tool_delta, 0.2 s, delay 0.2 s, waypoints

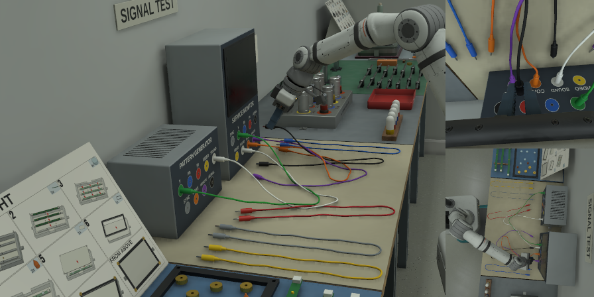R 110 525 1704, -49 86 17, -33 0 -94, 13. Camera 631, -2 33 94, 100 7 0

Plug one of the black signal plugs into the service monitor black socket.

R474459506501500501487
